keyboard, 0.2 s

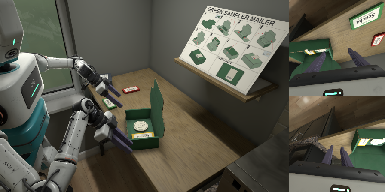R -52 631 551, 62 79 0, 1 0 100, 30. L -132 650 918, 62 77 13, -20 0 98, 98. Base. Camera 775, 1 56 83, 100 -2 0

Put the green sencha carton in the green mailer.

L> a16 f9 w29 k2 q4 j5 z30
